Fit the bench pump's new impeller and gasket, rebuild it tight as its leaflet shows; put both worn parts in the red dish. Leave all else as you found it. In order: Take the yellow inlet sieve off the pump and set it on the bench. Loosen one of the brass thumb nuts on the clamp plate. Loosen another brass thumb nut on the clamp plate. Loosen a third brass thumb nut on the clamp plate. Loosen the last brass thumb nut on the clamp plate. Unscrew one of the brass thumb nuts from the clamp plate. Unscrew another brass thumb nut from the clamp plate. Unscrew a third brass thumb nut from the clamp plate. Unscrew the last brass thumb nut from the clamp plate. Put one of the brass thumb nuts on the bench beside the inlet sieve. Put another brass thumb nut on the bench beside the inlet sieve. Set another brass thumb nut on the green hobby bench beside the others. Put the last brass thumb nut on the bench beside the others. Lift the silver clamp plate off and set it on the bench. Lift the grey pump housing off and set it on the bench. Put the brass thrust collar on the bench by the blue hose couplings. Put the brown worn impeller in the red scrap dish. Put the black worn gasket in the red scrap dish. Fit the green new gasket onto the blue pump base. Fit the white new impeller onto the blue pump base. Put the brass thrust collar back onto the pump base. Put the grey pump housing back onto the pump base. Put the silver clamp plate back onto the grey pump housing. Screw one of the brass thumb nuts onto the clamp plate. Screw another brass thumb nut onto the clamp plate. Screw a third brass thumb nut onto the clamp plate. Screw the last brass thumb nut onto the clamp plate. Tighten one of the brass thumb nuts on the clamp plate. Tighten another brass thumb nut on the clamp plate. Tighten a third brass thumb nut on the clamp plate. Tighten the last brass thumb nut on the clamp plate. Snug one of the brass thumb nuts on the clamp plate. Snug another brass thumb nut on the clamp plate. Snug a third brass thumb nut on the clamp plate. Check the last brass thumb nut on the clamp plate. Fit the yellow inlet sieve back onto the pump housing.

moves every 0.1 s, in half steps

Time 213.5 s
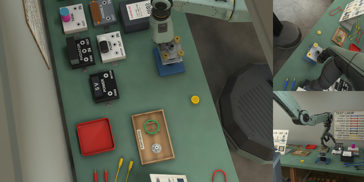C570 R524854442496583555506555417080t519506649i531606650m508606649r487548580e604786423

R514500498500578500500
R513500493500578502500
R515500492500578502500
R515500492500578500500
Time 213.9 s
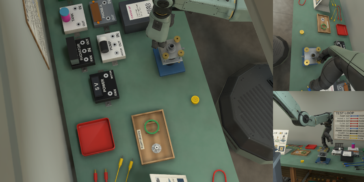C570 R528854441528584547457555428080t519506649i531606650m508606649r487548580e606788424

R511500489500578500500
R509500489500578502500
R508500487500578502500
R506502485500576500500
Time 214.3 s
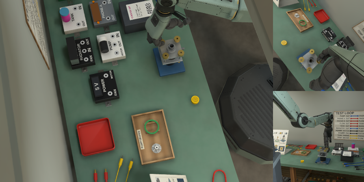C570 R531854437550584523423554466080t519506649i531606650m508606649r487548580e609790424

R504500484500576500500
R502500484500576500500
R500500484500574500500
R498500486500574500500
